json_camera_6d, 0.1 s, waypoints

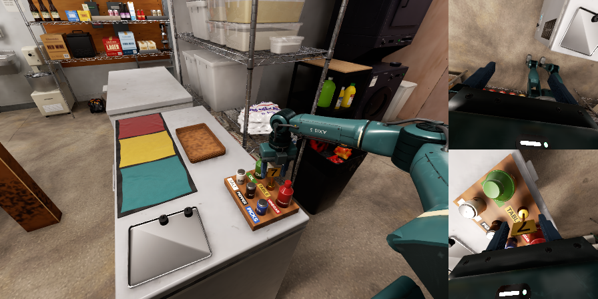R 174 85 685, 0 81 58, 99 -6 8, 62. L -408 146 183, 0 81 59, 91 -25 33, 110. Base. Head -24 36. Camera 1409, 0 -81 -58
{"right": {"position": [0.174, 0.085, 0.685], "rotation": [-0.103, -0.580, 0.808, 0.995, -0.064, 0.081], "gripper": 0.062}, "left": {"position": [-0.408, 0.146, 0.183], "rotation": [-0.414, -0.532, 0.739, 0.910, -0.246, 0.333], "gripper": 0.110}, "base": [0.000, 0.000, 0.000], "head": [-0.418, 0.620]}

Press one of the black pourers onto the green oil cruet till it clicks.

{"right": {"position": [0.174, 0.086, 0.685], "rotation": [-0.115, -0.580, 0.807, 0.993, -0.068, 0.092], "gripper": 0.062}, "left": {"position": [-0.408, 0.146, 0.183], "rotation": [-0.407, -0.531, 0.744, 0.914, -0.236, 0.331], "gripper": 0.110}, "base": [0.000, 0.000, 0.000], "head": [-0.418, 0.620]}
